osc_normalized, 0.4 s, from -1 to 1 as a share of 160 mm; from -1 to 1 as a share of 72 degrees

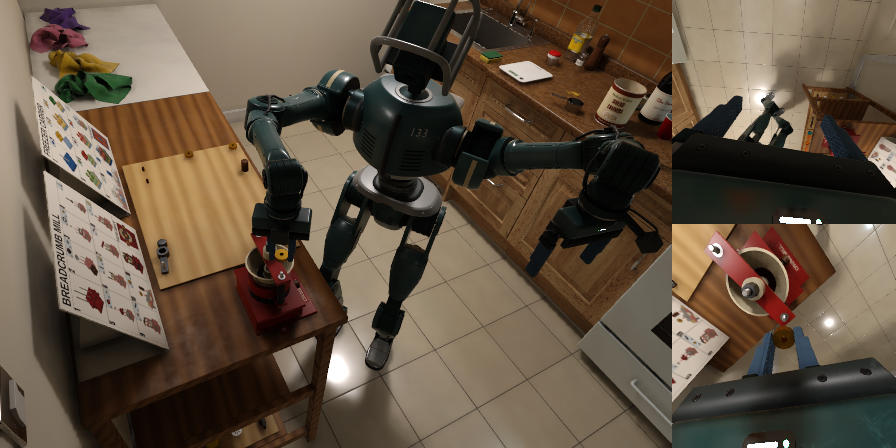R 570 -58 273, 0 0 -100, -43 90 0, 28. L 438 432 433, 0 1 -100, 72 -69 0, 110. Base. Camera 1095 266 989, -66 -27 -71, -47 88 10

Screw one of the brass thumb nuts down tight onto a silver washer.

[0.002, 0.001, -0.236, -0.001, 0.000, 0.002, 1.00, 0.000, 0.000, 0.000, 0.000, 0.000, 0.000, -1.00, 0.000, 0.000, 0.000]
